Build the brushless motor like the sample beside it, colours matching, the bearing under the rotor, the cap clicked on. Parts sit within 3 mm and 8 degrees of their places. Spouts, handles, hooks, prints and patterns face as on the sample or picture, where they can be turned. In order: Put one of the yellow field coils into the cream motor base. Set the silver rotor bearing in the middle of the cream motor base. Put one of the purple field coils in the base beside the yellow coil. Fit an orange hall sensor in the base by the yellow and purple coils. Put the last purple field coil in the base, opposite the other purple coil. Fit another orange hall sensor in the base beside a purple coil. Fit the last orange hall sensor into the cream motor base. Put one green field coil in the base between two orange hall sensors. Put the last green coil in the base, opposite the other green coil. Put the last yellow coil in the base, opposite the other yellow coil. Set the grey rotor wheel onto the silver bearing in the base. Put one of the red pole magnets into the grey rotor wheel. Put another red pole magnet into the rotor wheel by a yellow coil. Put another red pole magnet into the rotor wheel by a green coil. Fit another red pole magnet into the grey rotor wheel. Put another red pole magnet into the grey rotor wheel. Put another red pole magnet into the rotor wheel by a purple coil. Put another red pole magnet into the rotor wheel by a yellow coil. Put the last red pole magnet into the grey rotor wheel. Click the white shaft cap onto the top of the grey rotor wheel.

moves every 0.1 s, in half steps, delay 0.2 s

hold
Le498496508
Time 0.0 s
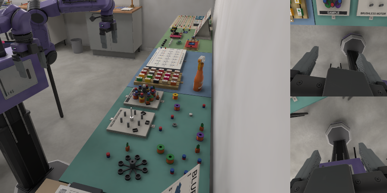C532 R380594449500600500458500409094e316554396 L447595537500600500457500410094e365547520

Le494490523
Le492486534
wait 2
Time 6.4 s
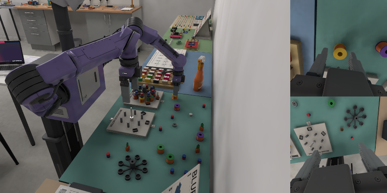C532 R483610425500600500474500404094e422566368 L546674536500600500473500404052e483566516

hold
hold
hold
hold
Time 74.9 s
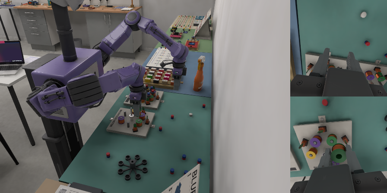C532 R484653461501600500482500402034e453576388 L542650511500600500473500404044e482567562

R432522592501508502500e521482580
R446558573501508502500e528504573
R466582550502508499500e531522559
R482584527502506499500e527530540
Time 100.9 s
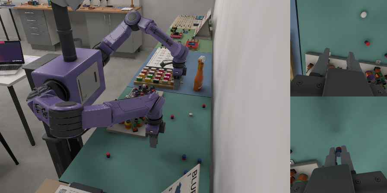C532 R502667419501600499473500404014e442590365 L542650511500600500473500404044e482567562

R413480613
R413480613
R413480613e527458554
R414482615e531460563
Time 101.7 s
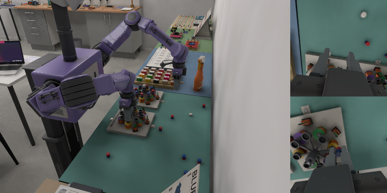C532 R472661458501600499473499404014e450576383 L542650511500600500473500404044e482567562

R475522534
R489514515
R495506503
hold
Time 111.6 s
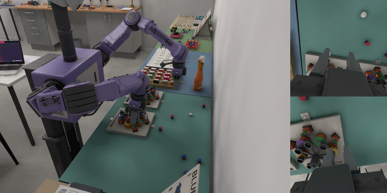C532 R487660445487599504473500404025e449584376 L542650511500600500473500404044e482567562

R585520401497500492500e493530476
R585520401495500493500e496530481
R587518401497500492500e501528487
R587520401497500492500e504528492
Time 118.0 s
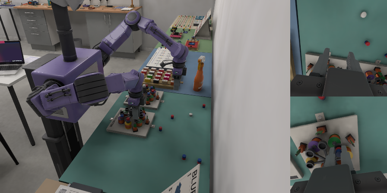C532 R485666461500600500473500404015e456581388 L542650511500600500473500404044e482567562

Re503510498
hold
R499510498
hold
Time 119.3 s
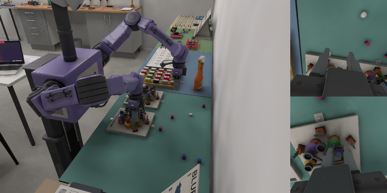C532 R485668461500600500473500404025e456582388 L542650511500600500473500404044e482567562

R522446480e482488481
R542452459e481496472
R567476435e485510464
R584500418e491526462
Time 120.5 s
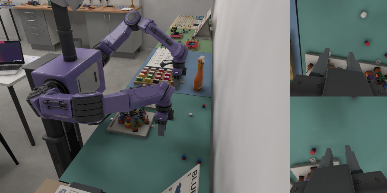C532 R518665429499600501473500404032e454591378 L542650512500600500473500404044e482567562

R589536417e527548525
R578542427e528550530
R556542447
R535538469
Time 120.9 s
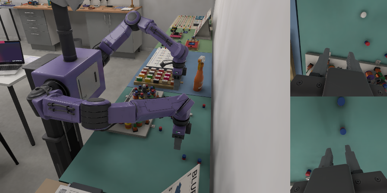C532 R536672412499600501473500404032e460601382 L542650511500600500473500404044e482567562

R515524487
hold
hold
hold
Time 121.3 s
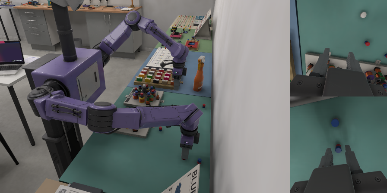C532 R540677408500600500473500404032e461605384 L542650511500600500473500404044e482567562

hold
R499510503
R496518505
R496524505
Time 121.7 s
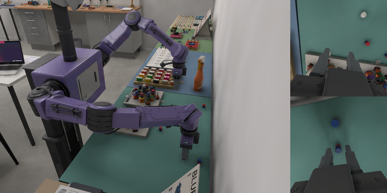C532 R540677408500600500473500404032e461605384 L542650511500600500473500404044e482567562

R497522502
R498516501
hold
hold
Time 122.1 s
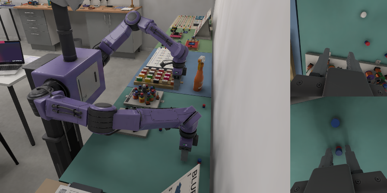C532 R540681409500600500473500404032e462607384 L542650511500600500473500404044e482567562

hold
R500500500500500500468
hold
hold
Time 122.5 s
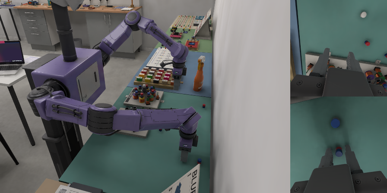C532 R540681409500600500473500404029e462607384 L542650511500600500473500404044e482567562

hold
R498492501
R497480502
R486464515
R467452537e485466481
R447446561e480456478
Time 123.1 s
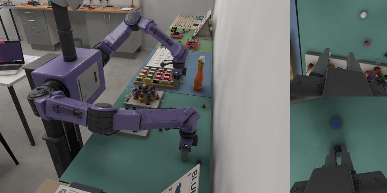C532 R539679409500600500473500404015e461605384 L542650511500600500473500404044e482567562

R429448580e478452479
R419454590e480452485
R413460596e483452492
R411462597e486454500
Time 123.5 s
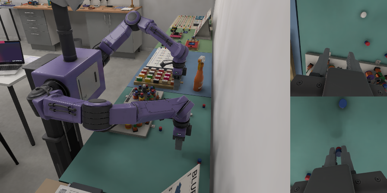C532 R530671420501600500473500404015e457597380 L542650511500600500473500404044e482567562

R413464599e490452510
R411464597e494456516
R411464597e496456522
R411464597e498456528
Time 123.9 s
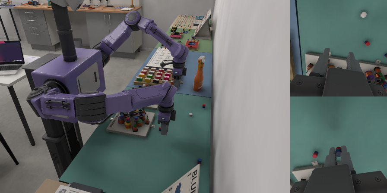C532 R517665434501600500473500404015e456591380 L542650511500600500473500404044e482567562

R413464599e500454536
R413462599e501456540
R413462599e501456548
R413464599e500456553
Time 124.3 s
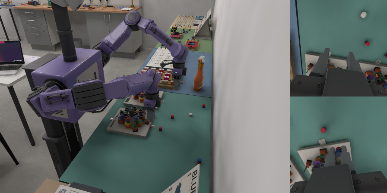C532 R500658453501600500473500404015e455581386 L542650511500600500473500404044e482567562

R413464596e500456560
R413474596e502462564
R415494595e507472570
R424526584e514490570
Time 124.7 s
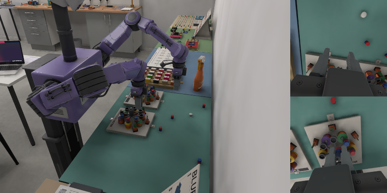C532 R485651470500600500473500404015e455573396 L542650511500600500473500404044e482567562

R444560563e522510560
R467574537e523522545
R485568517e521526527
R495544506e513520513
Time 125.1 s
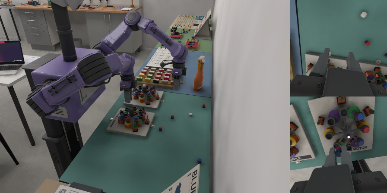C532 R473657484500600499473499404015e458573407 L542650512500600500473500404044e482567562

R498522501
hold
hold
hold
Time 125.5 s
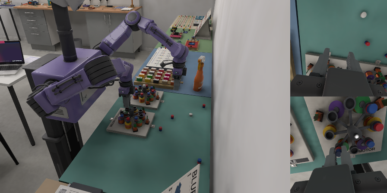C532 R471664485500600500473500404015e460575409 L542650511500600500473500404044e482567562

hold
R501502497
R499504498
R499508498
R500512500
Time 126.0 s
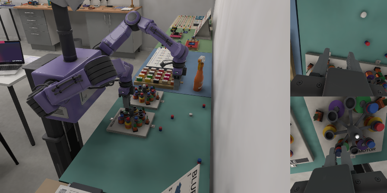C532 R471664485500600500473500404015e460576409 L542650512500600500473500404044e482567562

R500518500
R500522500
R500518500
hold
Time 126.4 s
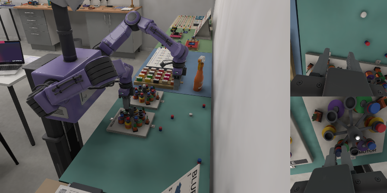C532 R471666485500600500473500404015e460576409 L542650512500600500473500404044e482567562

hold
hold
R498502501
R498498501500500500510
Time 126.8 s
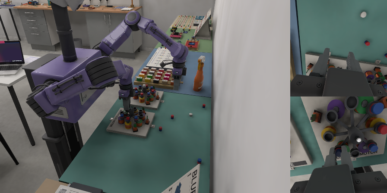C532 R471668485500600500473500404015e461576410 L542650511500600500473500404044e482567562

hold
R500496500
hold
R499494498
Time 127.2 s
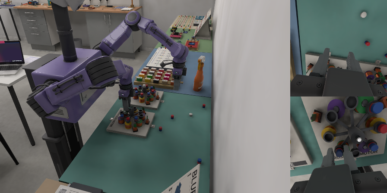C532 R471668485500600500473500404025e460576410 L542650512500600500473500404044e482567562

R500478500e497496492
R502454499e491486487
R505426497e482474481
R515414490e476470475
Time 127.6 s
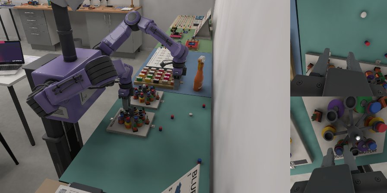C532 R471665485500600500473500404025e460576410 L542650512500600500473500404044e482567562

R546438471e485488467
R577476450e499512460
R601514435e512536458
R608536431498500501507e517546461
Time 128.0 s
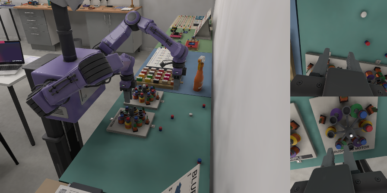C532 R476653482501600500473500404025e457572405 L542650512500600500473500404044e482567562

R608546431e519552468
R606550432e518552473
R605552433e517556476
R603556434
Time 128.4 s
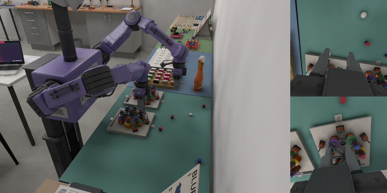C532 R497660469499600500473500404032e460581398 L542650511500600500473500404044e482567562

R593562441
R578568451
R551562468
R529550482e509536499
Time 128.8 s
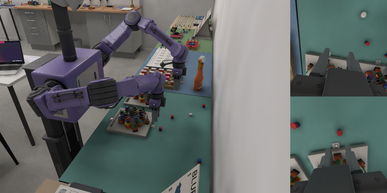C532 R513670459499600500473500404032e464591396 L542650511500600500473500404044e482567562

R511530495
hold
hold
R500500500
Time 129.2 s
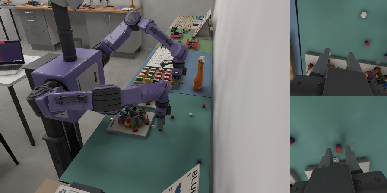C532 R517677457500600500473499404032e465596396 L542650512500600500473500404044e482567562

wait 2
R498508501
R497516502
R497524502
R498524501
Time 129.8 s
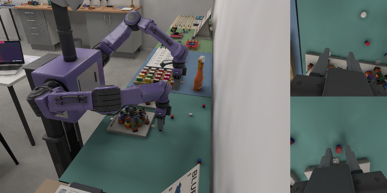C532 R517678457500600499473500404032e465596396 L542650511500600500473500404044e482567562

R497518499
hold
hold
R500500500
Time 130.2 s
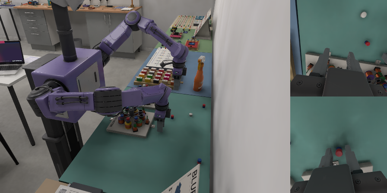C532 R516681457500600499473499404032e466597397 L542650512500600500473500404044e482567562

R500500500502500499468
hold
hold
hold
R500498500
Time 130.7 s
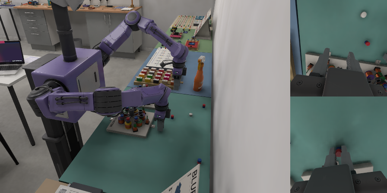C532 R516681457501600500473500404015e465597396 L542650512500600500473500404044e482567562

R500488500
R498472501
R494448502e493478493
R487428506e488464493
R469414514e483452492
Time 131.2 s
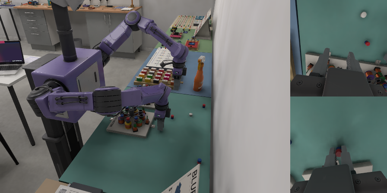C532 R516679457501600500473500404015e465595396 L542650511500600500473500404044e482567562

R446414527e479442495
R422432539e479444497
R406454547e481450504
R404482547499500503500e486464507
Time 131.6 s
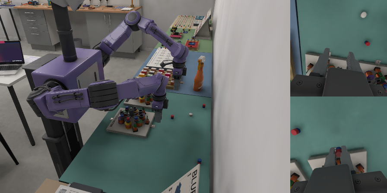C532 R512666459501600500473501404015e462589395 L542650511500600500473500404044e482567562

R413502543e492476510
R438516530e500492510
R464524518
R486518507
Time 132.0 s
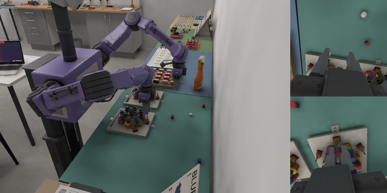C532 R495661468501600500473500404015e459581396 L542650512500600500473500404044e482567562

hold
R498502501
hold
hold
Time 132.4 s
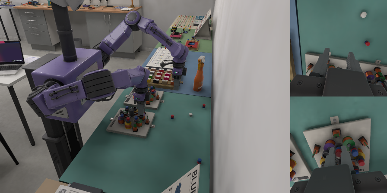C532 R492664469500600500473500404015e460581396 L542650511500600500473500404044e482567562

R500504500
R500506500
R500510500
R500514500
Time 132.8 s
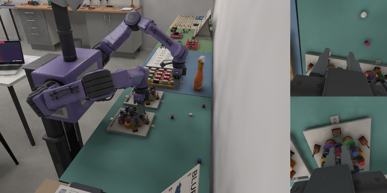C532 R491664469500600500473500404015e460581396 L542650512500600500473500404044e482567562

R499518498
R499522498
R499518498
hold
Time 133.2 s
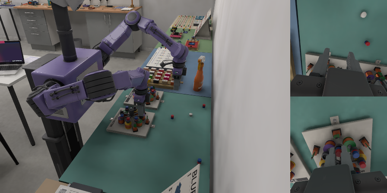C532 R491666469500600500473500404015e460582397 L542650512500600500473500404044e482567562

hold
hold
hold
R500502500
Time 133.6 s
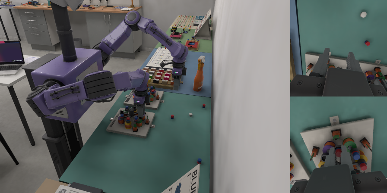C532 R491668469500600500473500404015e461583397 L542650512500600500473500404044e482567562

R502498499500500500510
hold
hold
hold
R498494501
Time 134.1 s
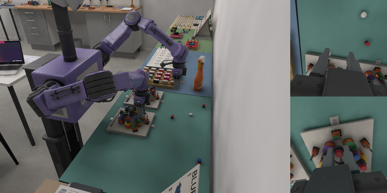C532 R492668469500600500473500404025e461583397 L542650511500600500473500404044e482567562

R498474501e495492496
R502454496e489484491
R522446475499500498500e484484480
R545452452498500497500e484490470
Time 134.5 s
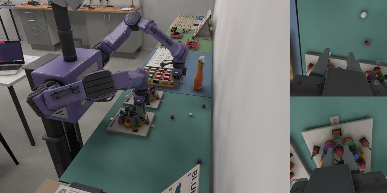C532 R492664469500600500473500404025e460581396 L542650512500600500473500404044e482567562

R571474427499500496500e487506460
R586496410499500496500e492522457
R596516400498500494500e496534459
R597522397497500495507e498536465
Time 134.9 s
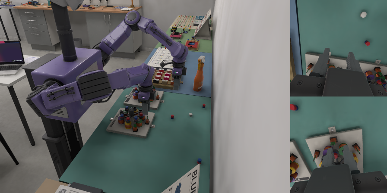C532 R502658459502600500473501404025e457582390 L542650512500600500473500404044e482567562

R597524397498500494500e501540470
R597522397498500494500e503540476
R598522399497500492500e506540484
R598522399e509542492
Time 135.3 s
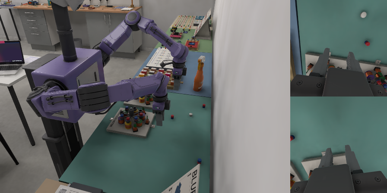C532 R519662441505600499473501404032e457588384 L542650512500600500473500404044e482567562

R598524399497500492500e513544498
R598524399e517546508
R598524399497500492500e521548517
R597524402497500492500e526550531
